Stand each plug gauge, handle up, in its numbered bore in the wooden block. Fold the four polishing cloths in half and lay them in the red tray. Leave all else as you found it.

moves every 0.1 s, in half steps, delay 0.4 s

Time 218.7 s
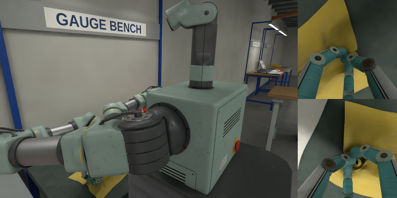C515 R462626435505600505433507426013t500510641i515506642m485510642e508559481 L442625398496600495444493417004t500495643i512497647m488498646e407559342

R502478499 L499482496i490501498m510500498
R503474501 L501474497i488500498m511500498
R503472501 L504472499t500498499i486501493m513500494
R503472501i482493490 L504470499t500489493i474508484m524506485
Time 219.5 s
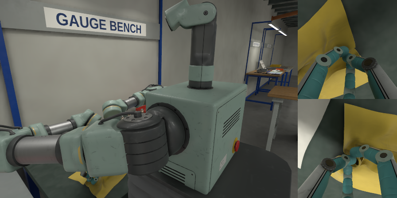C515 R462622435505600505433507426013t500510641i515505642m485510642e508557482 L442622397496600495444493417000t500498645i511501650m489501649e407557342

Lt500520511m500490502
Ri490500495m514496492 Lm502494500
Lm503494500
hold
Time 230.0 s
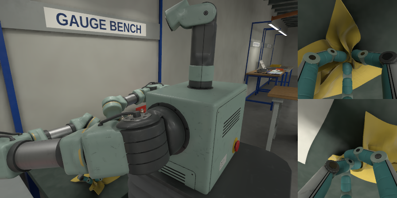C515 R462618435505600505433507426007t500520634i507499638m491501640e508554482 L444626401501600501433502426009t500516641i509495639m491495639e407562341

Lt500501502i502498503m498499503
Lt500501502i503498503m498499503
Lt500502501m498499502
Lm498499501
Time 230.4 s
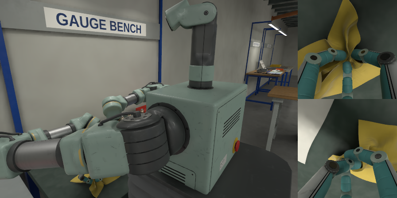C515 R462618435505600505433507426007t500520634i507499638m491501640e508554482 L444626401501600502433502426010t500516643i510495642m490495642e407561340

Lt500502501i502499501m498499501
Li502498501
Lm498499501
Lt500498500i498501499m502501499
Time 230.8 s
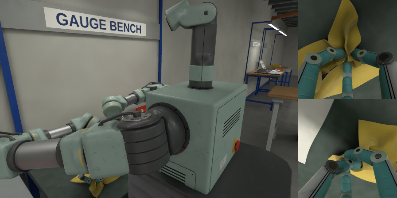C515 R462618435505600505433507426007t500520634i507498638m491501640e508554482 L444626401501600502433502426014t500517645i513493645m488493645e407561340

Lt500491497i488507494m512507494
Lt500483491i479512486m521512486
Lt500481490i477513484m523513484
Lm521512484
hold
Lt500483490m521512484
hold
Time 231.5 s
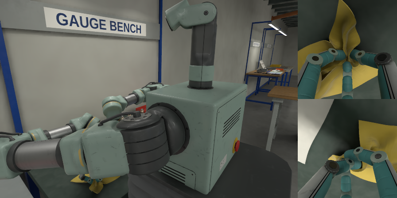C515 R462618435505600505433507426007t500520634i507499638m491501640e508554482 L444626401501600501433502426006t500513644i509494643m492495643e407562340

hold
R503492501 L503494501
R503488501 L503486501
R503476501 L503472501
R504468499 L502460499
R503460498 L502452499
R503458498 L502450499
R503456498 L502448499
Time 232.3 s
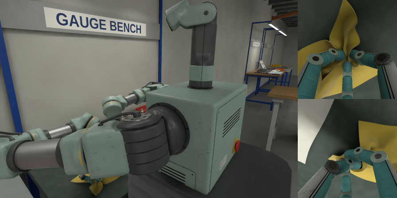C515 R462618435505600505433507426007t500520634i507499638m491501640e508554482 L444626401501600501433502426005t500512644i509494643m492495643e407561340

R506456498 L500448500
R506452498498500501500 L498444501
R508448497 L497440502
R509444496497500502500 L495434503
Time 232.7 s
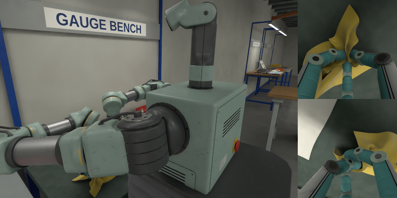C515 R462613435505600505433507426007t500520634i507499638m491501640e508550482 L444620401501600502433502426005t500512644i509494643m492495643e406557341

R511440495497500502500 L494430502498500501500
R513438494495500503500 L491426501
R513438494496500505500 L489424502
R513438494 L491424504498500501500
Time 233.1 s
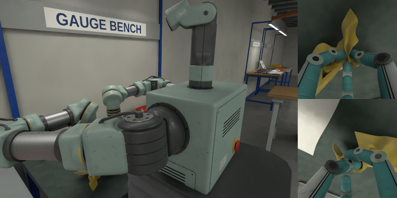C515 R463605435505600505433507426007t500520634i507498638m491501640e508546483 L443611401501600502433502426005t500512644i509495643m492495643e406552341

R514440496498500504500 L491426504
R513444494497500502500 L492430503
R513452494497500502500 L492438503
R509464496497500502500 L494452502
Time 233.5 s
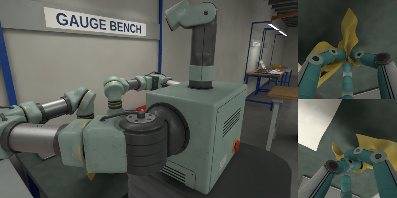C515 R464597434503600503433504425007t500520634i507498638m491501640e510540484 L442601401501600501433501426005t500512644i509495643m492495643e405544341

R508474497 L496466501
L498480501498500501500
hold
hold
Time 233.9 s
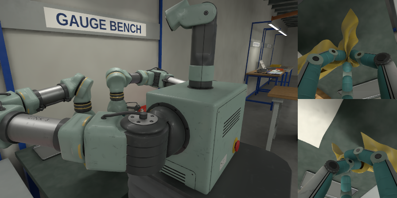C515 R466587433501600501433501425007t500520634i507499638m491501640e511535484 L440589402501600501433501426005t500512644i509495643m492495643e406537341

hold
hold
L503498498
hold
